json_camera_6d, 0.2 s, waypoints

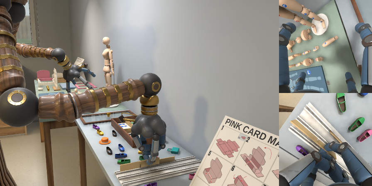R 33 245 959, -1 97 23, 92 -8 38, 0, tips 0 34 114, 9 0 177, 0 -8 139, -9 0 177. L -385 -46 1761, 38 66 64, 70 24 -67, 195, tips 0 110 179, 110 0 179, 0 -110 179, -110 0 179. Base. Camera 500, 0 -98 -21
{"right": {"position": [0.033, 0.245, 0.959], "rotation": [-0.387, -0.216, 0.896, 0.922, -0.080, 0.379], "gripper": 0.000, "thumb": [0.000, 0.034, 0.114], "index": [0.009, 0.000, 0.177], "middle": [0.000, -0.008, 0.139], "ring": [-0.009, 0.000, 0.177]}, "left": {"position": [-0.385, -0.046, 1.761], "rotation": [0.600, -0.708, 0.371, 0.702, 0.245, -0.668], "gripper": 0.195, "thumb": [0.000, 0.110, 0.179], "index": [0.110, 0.000, 0.179], "middle": [0.000, -0.110, 0.179], "ring": [-0.110, 0.000, 0.179]}, "base": [0.000, 0.000, 0.000]}

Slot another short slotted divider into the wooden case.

{"right": {"position": [0.033, 0.241, 0.962], "rotation": [-0.387, -0.216, 0.896, 0.922, -0.080, 0.379], "gripper": 0.000, "thumb": [0.000, 0.034, 0.121], "index": [-0.006, 0.000, 0.168], "middle": [0.000, -0.015, 0.128], "ring": [0.006, 0.000, 0.168]}, "left": {"position": [-0.386, -0.046, 1.762], "rotation": [0.605, -0.705, 0.371, 0.700, 0.248, -0.670], "gripper": 0.195, "thumb": [0.000, 0.110, 0.179], "index": [0.110, 0.000, 0.179], "middle": [0.000, -0.110, 0.179], "ring": [-0.110, 0.000, 0.179]}, "base": [0.000, 0.000, 0.000]}
